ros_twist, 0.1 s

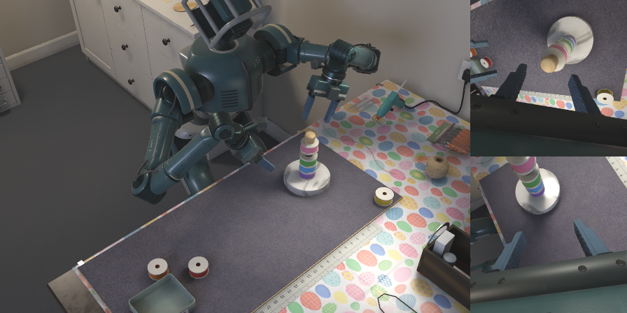R 399 -154 203, 16 57 -80, 96 -27 0, 76. L 412 47 261, -2 -39 -92, 42 83 -36, 66. Base. Camera 1290 -956 1306, -58 45 -67, 64 77 -3

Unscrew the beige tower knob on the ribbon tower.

right_twist: {linear: {x: 0.000, y: 0.000, z: 0.000}, angular: {x: 0.00, y: 0.00, z: 0.00}}
right_gripper: {position: 0.076}
left_twist: {linear: {x: 0.007, y: -0.064, z: 0.002}, angular: {x: 0.91, y: -0.23, z: -0.96}}
left_gripper: {position: 0.066}
cmd_vel: {linear: {x: 0.000, y: 0.000}, angular: {z: 0.00}}
